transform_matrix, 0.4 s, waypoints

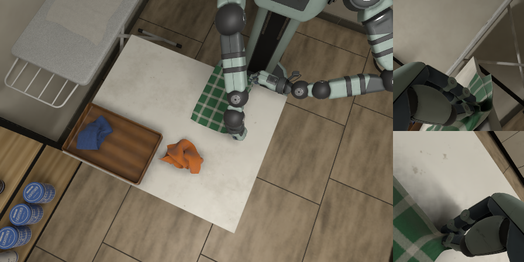R 553 10 29, 0 -45 -89, 0 89 -45, 0, tips 13 32 105, 22 40 105, 7 42 106, -8 36 47. L 310 9 34, -1 -57 -82, 0 82 -57, 0, tips 11 -33 105, 22 -39 104, 4 -42 106, -8 -36 47. Base. Camera 867 10 1065, -24 -12 -96, -41 91 -1
right matrix: -1.000 -0.001 -0.005 0.553 0.002 0.894 -0.448 0.010 0.005 -0.448 -0.894 0.029; gripper: 0.000; thumb: 0.013 0.032 0.105; index: 0.022 0.040 0.105; middle: 0.007 0.042 0.106; ring: -0.008 0.036 0.047
left matrix: -1.000 -0.001 -0.005 0.310 0.002 0.820 -0.573 0.009 0.005 -0.573 -0.820 0.034; gripper: 0.000; thumb: 0.011 -0.033 0.105; index: 0.022 -0.039 0.104; middle: 0.004 -0.042 0.106; ring: -0.008 -0.036 0.047
base: 0.000 0.000 0.000

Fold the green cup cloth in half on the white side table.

right matrix: -1.000 -0.002 -0.009 0.546 0.002 0.897 -0.442 0.040 0.009 -0.442 -0.897 0.019; thumb: 0.015 0.057 0.094; index: 0.017 0.030 0.100; middle: 0.004 0.031 0.100
left matrix: -1.000 -0.001 -0.006 0.302 0.003 0.820 -0.572 0.040 0.005 -0.572 -0.820 0.024; thumb: 0.015 -0.056 0.094; index: 0.017 -0.031 0.100; middle: 0.004 -0.030 0.099; ring: -0.008 -0.035 0.048
